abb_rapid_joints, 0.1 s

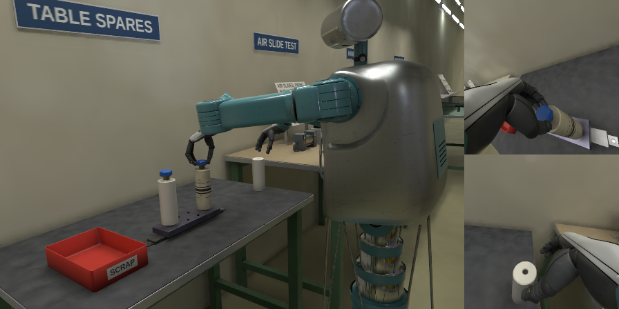R joints 51 50 -42 108 -144 72 -98, 587 -259 187, 22 39 -90, 87 -49 0, 80, tips 15 -1 124, 21 94 125, 4 94 125. L joints 91 25 -84 91 48 -104 104, 582 159 216, 0 -1 -100, -72 -70 0, 29, tips 10 -25 123, 22 -67 124, 4 -70 125. Torso joints 291. Camera -267 1068 472, 60 -77 -19, -79 -61 -5
T_ROB_R: MoveAbsJ [51.4,49.6,-42.4,108.0,-144.2,72.3,-98.4], vmax, fine, tool0;
T_ROB_R: g_MoveTo 79.9;
T_ROB_R: Set_thumb [15.1,-0.8,124.1];
T_ROB_R: Set_index [20.9,94.3,125.2];
T_ROB_R: Set_middle [4.1,94.0,125.4];
T_ROB_L: MoveAbsJ [90.9,24.6,-83.7,90.6,47.9,-104.2,104.1], vmax, fine, tool0;
T_ROB_L: g_MoveTo 28.8;
T_ROB_L: Set_thumb [10.1,-24.7,123.4];
T_ROB_L: Set_index [21.9,-66.6,124.4];
T_ROB_L: Set_middle [3.8,-70.3,124.6];
Set_torso [290.9];

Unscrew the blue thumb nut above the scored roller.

T_ROB_R: MoveAbsJ [51.5,49.6,-42.3,108.1,-144.0,72.5,-98.4], vmax, fine, tool0;
T_ROB_R: g_MoveTo 79.8;
T_ROB_R: Set_thumb [15.0,-0.5,124.9];
T_ROB_R: Set_index [21.2,94.3,125.5];
T_ROB_R: Set_middle [4.2,94.2,125.4];
T_ROB_L: MoveAbsJ [95.5,16.7,-89.7,77.1,58.1,-111.4,123.6], vmax, fine, tool0;
T_ROB_L: g_MoveTo 12.9;
T_ROB_L: Set_thumb [20.2,-59.7,110.4];
T_ROB_L: Set_index [19.9,-46.6,117.4];
T_ROB_L: Set_middle [4.8,-57.3,120.6];
Set_torso [290.1];
